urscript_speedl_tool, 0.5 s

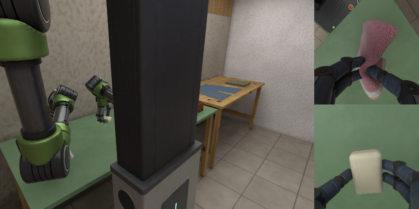R -301 476 1020, 0 100 0, -25 0 -97, 41, tips 0 -28 144, 12 30 146, -12 30 146. L -445 469 740, 0 100 0, -100 0 1, 2, tips 0 9 142, 12 -10 145, -12 -10 145. Base. Camera 665, 1 35 94, 100 -2 0

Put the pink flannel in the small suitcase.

speedl(in_tool([0.043, -0.038, -0.005, 0.00, 0.00, 0.03]), a=5) # right
rq_move(202) # right
set_thumb([0.000, 0.000, 0.000]) # right
set_index([0.000, 0.000, 0.000]) # right
set_middle([0.000, 0.000, 0.000]) # right
speedl(in_tool([0.006, -0.005, -0.016, 0.00, 0.00, 0.18]), a=5) # left
rq_move(255) # left
set_thumb([0.000, 0.000, 0.000]) # left
set_index([0.000, 0.000, 0.000]) # left
set_middle([0.000, 0.000, 0.000]) # left
set_base([0.000, 0.000, 0.000])
